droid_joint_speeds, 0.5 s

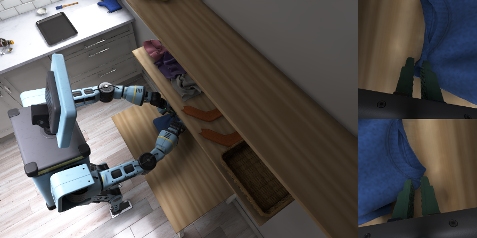R joints 81 7 -77 39 69 -42 -64, 703 -60 830, 47 32 -82, 87 1 50, 12. L joints 86 7 -93 38 80 -37 -61, 704 64 828, 47 -30 -83, -87 1 -50, 12. Torso joints 479. Base. Camera 287 -699 2236, 26 43 -87, 85 -53 -1

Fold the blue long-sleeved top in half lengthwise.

[0.05, -0.23, 0.13, -0.51, 0.19, 0.03, -0.42, 0.87, -0.01, -0.22, 0.16, -0.48, 0.19, -0.03, -0.42, 0.87, 0.000, 0.000, 0.000, 0.000]
